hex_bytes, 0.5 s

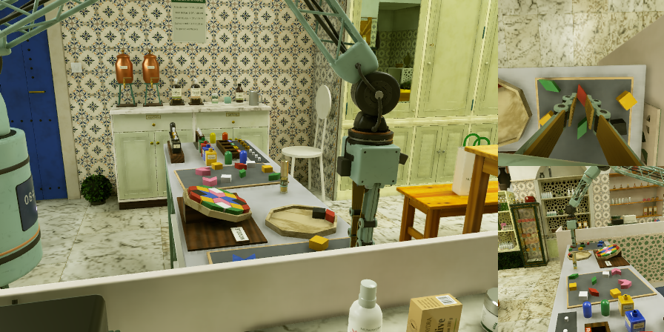R 248 410 795, 0 100 0, 8 0 -100, 23. Camera 1204, 0 27 96, 100 -1 0

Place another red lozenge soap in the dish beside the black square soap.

7F17526168008018A5FFF
